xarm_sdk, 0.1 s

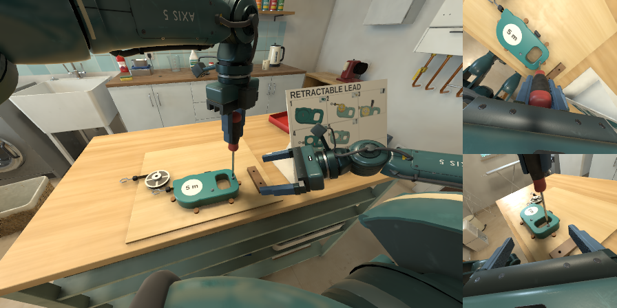R 338 -225 107, 51 77 -39, 83 -56 -1, 110. L 407 -161 200, 0 0 -100, 42 -91 0, 29. Base. Camera 109 -33 395, 73 -30 -62, -38 -93 0
right.set_servo_cartesian([338.3, -225.0, 107.2, -178.8, -67.3, 55.0])
right.set_gripper_position(850)
left.set_servo_cartesian([407.0, -160.7, 199.5, -179.9, 0.2, 24.7])
left.set_gripper_position(222)
base.move(0.0, 0.0, 0.0)

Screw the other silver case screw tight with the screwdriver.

right.set_servo_cartesian([338.2, -224.8, 107.3, -178.8, -67.3, 55.1])
left.set_servo_cartesian([407.5, -162.2, 199.6, -179.6, -0.2, 51.6])
left.set_gripper_position(3)
